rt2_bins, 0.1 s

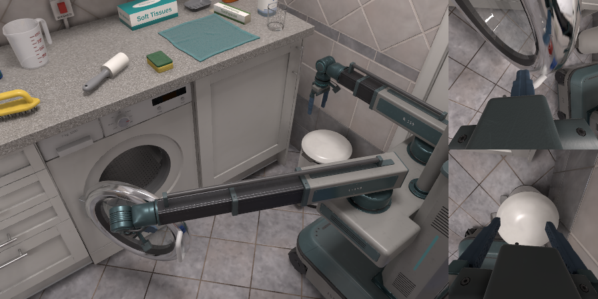R 590 -170 550, 0 0 -100, 0 -100 0, 80. L 417 792 579, 25 -42 -87, -5 -91 42, 0. Camera -313 1010 1651, 59 -41 -69, -58 -81 -1

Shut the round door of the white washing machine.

0 128 128 128 128 128 128 0 131 116 128 130 125 128 255
